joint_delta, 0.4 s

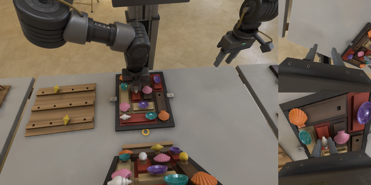R joints 85 15 -115 113 -68 -15 10, 405 -117 833, 0 0 -100, 7 100 0, 23. L joints 107 36 -114 126 -71 3 8, 430 240 981, 0 0 -100, 17 -99 0, 47. Torso joints 772. Camera 790 -165 1393, -54 9 -84, 15 99 1

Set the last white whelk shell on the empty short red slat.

R493499498492503497494515
